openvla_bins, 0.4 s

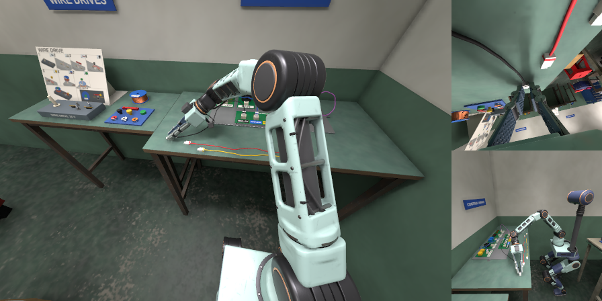R -240 -73 678, -75 52 39, 15 72 -67, 16. Base. Camera 1287, 0 -69 -73

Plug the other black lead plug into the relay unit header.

128 126 126 127 128 128 14 128 128 128
